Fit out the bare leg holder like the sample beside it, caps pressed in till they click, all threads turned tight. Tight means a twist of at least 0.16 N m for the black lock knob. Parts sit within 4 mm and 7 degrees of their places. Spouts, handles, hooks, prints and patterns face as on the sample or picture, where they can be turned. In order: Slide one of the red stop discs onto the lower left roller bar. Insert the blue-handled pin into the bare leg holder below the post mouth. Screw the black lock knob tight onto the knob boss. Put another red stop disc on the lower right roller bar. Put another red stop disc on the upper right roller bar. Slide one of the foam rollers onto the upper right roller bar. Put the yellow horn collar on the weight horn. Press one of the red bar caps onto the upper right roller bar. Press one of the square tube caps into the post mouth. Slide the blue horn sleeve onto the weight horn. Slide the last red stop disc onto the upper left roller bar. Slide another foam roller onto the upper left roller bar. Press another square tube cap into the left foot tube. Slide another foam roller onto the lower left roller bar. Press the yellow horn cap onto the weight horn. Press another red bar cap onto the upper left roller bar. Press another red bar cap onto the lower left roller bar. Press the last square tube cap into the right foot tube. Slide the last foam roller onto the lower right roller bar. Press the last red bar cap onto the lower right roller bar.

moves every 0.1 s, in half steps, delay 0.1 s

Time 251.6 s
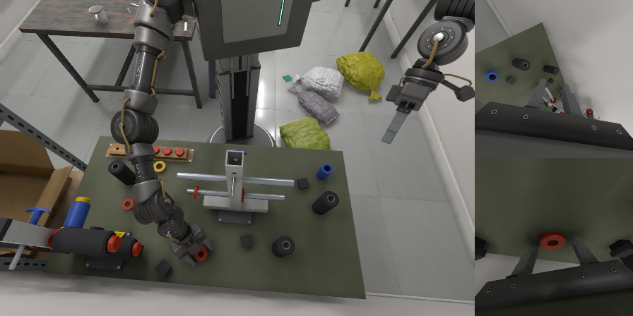C563 R470715265533587463575500566066e427631345 L591611323473574439442437449032e652554410

R500500500
hold
R500500500500500500460
R500500500500500500460
R500500500500500500460
hold
R500498500500500500460
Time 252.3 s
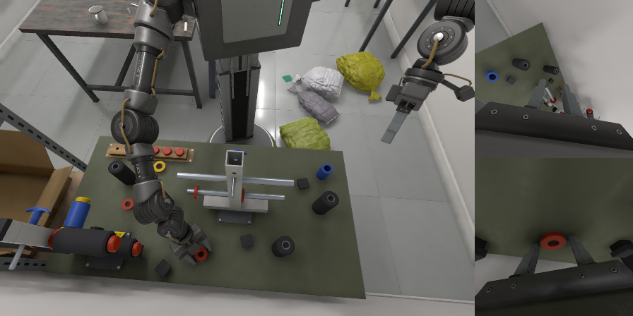C563 R470715265533587463575500566052e427631345 L591611323473574439442437449032e652554410

R500498500500500500490
R500492500498500499490
R502482501498500499490
R504462500498502495500e469486502
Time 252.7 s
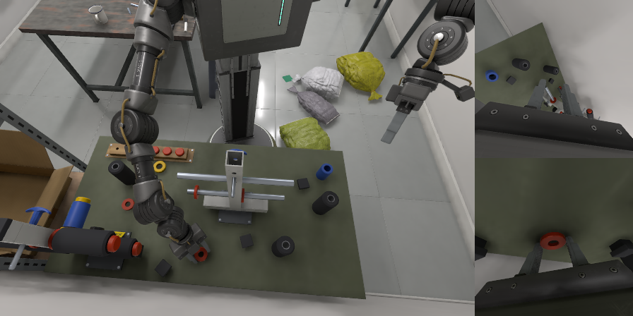C563 R470714265533586462575500566047e427631345 L591612323473574439442437449032e652554410

R513434499495502485500
R516408502492504473500
R513388510489504459500
R497378523486504449500
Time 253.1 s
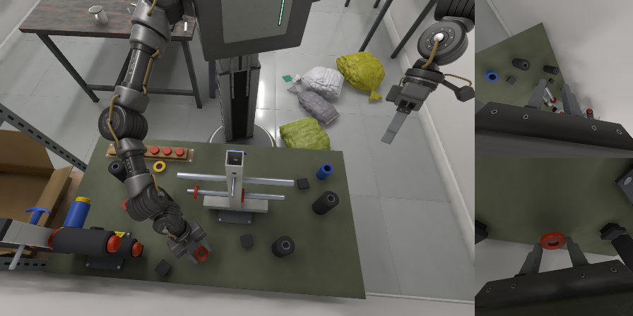C563 R472702265540582459576495564047e417628347 L591612323473574439442436449032e652554410

R473374539485504442500
R450380553486502438500
R434388562487500436500e383496602
R425398569487498436500e394490606
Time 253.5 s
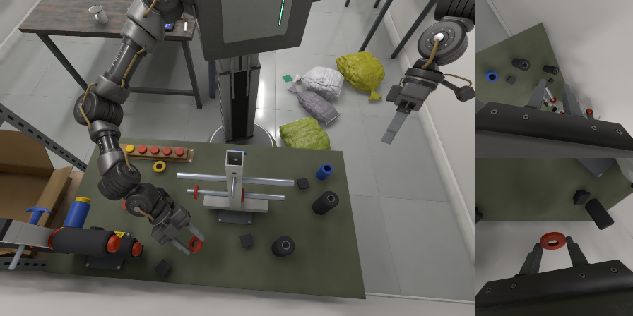C563 R468678272565558451573473563047e395629361 L591612323473574439442436449032e652554410

R421404574489496437500
R422410581489494437500
R423410588489492437500
R440418594491492438500
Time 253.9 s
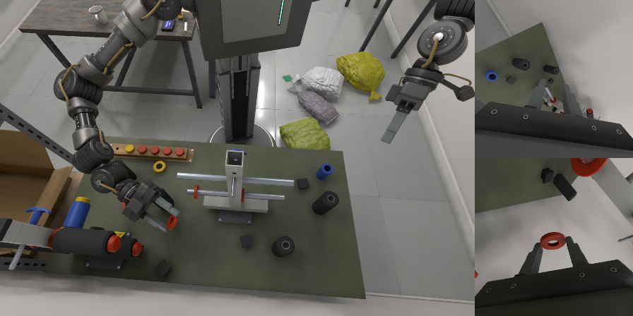C563 R453658286583523449555450567047e376627381 L591611323473574439442436449032e652554410

R467424597491488438500
R503440588491488442500
R535458573491488447500
R551476551493488454500
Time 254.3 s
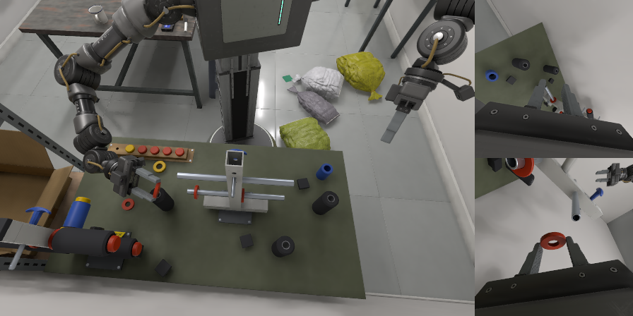C563 R445643304588485455526437573047e370630398 L591611323473574439442436449032e652554410

R550490527494492467500
R534496512497496481500
R516500504499498493500
hold
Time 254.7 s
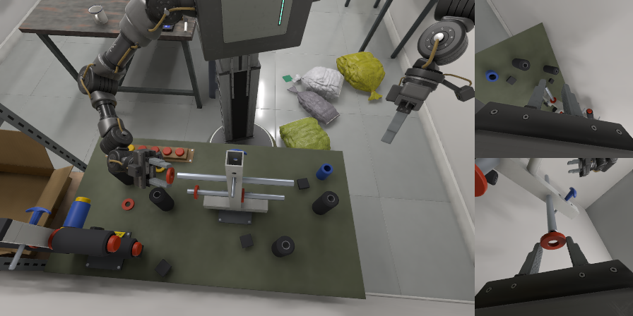C563 R455640311584463461506436576047e377644402 L591612323473574439442437449032e652554410

hold
hold
R503500499
R507500499
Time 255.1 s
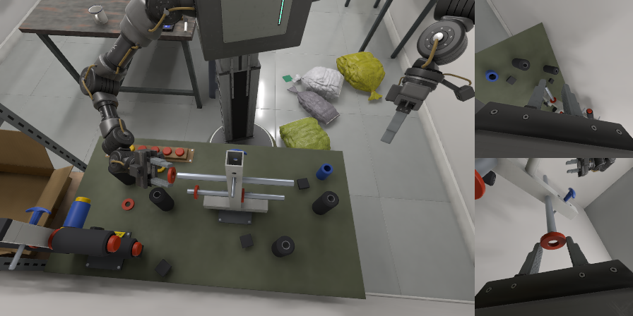C563 R455640312584462462506436576047e378644402 L591611323473574439442437449032e652554410

R515500500500498500500
R524498499
R540498497
R551500497
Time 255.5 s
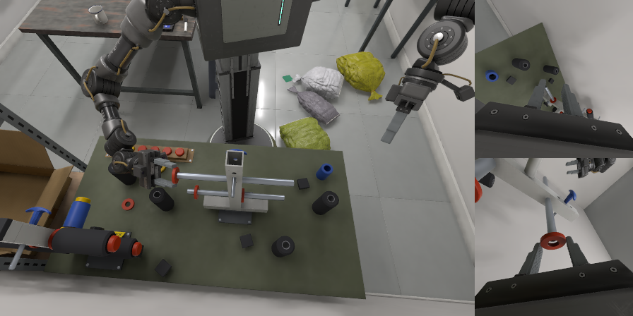C563 R459640311584462462505436576047e379645401 L591611323473574439442437449032e652554410

R546500497
R529500499
R513500499
hold
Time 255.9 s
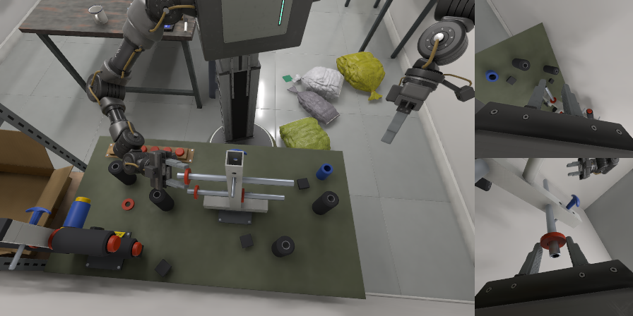C563 R467640311584462462505436576047e382648398 L591612323473574439442437449032e652554410

hold
hold
hold
R499500502500500500513 L505488493493502506500
Re496496498 L506472485486504514500
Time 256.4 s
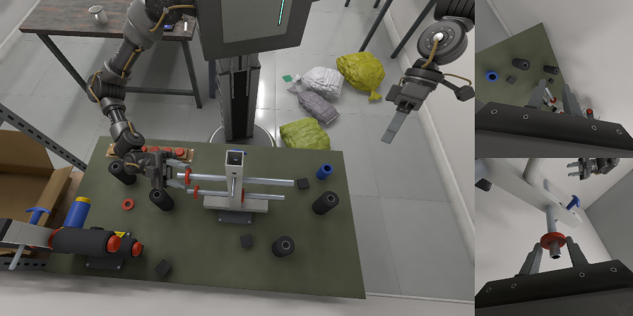C563 R467640311584462462505436576047e383648398 L591611323473574439442437449032e652554410

L512450475473508524500
R502498501 L521432465464510531500
L527424461458512535500
L528422462458512535500
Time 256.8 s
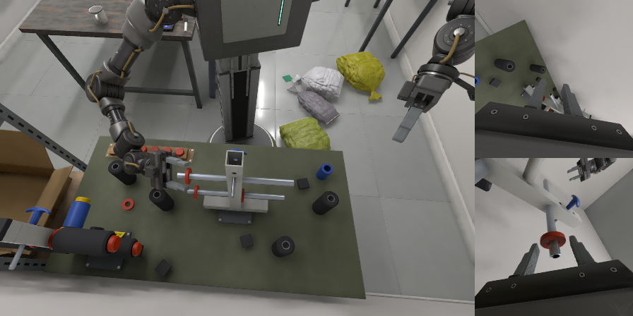C563 R467640311584462462505436576060e382647398 L593603318460559429449422463032e658561417

R495502502 L523438470466510530500
R484506507 L515456480477506521500
R469514513 L504478491487504510500
R458518518 L499490497
